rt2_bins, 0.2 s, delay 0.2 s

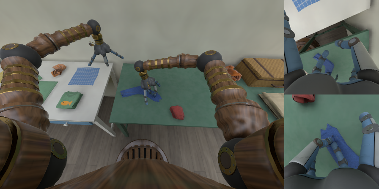R 584 -97 842, -28 -43 -86, 46 73 -51, 0, tips 0 -10 180, 115 0 177, 0 10 180, -115 0 177. L 827 324 988, 0 0 -100, 94 35 0, 36, tips 0 28 179, 146 0 157, 0 -28 179, -146 0 157. Base. Head 0 56. Camera 110 2 1546, 55 0 -83, 1 -100 0

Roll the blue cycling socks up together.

0 129 128 127 127 129 128 255 128 128 128 128 128 128 128 128 128 128 128 128 128 128 128 128 128 128 208 128 128 128 128 128 128 128 128 128 128 128 128 128 128 128 128 128
